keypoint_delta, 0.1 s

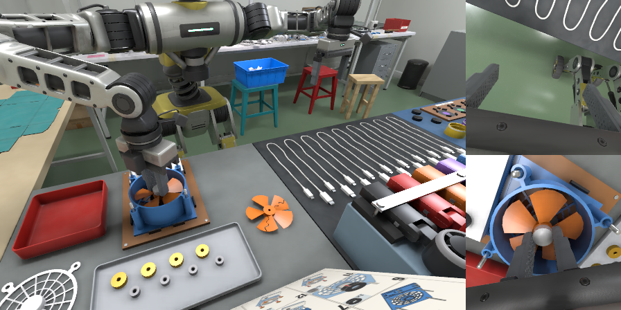R -164 355 353, 0 100 -1, 88 0 -47, 24. L 319 251 762, 0 100 0, -88 0 -47, 110. Base. Camera 1223, 0 60 80, 100 0 0

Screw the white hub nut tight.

R500500501480500479520500526 L500500500 B500500500
